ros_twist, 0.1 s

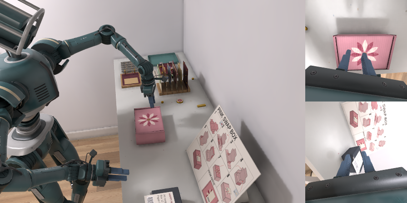R 493 -245 141, 90 27 -33, 35 -1 94, 30. L 542 251 151, 11 -2 -99, -2 -100 2, 30. Base. Camera 752 -1007 1027, -14 82 -56, 99 13 -6

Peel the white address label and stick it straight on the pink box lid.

right_twist: {linear: {x: 0.068, y: -0.204, z: -0.052}, angular: {x: -0.08, y: -0.24, z: 0.24}}
right_gripper: {position: 0.030}
left_twist: {linear: {x: 0.018, y: 0.088, z: 0.005}, angular: {x: 0.03, y: 0.06, z: 0.45}}
left_gripper: {position: 0.030}
cmd_vel: {linear: {x: 0.000, y: 0.000}, angular: {z: 0.00}}
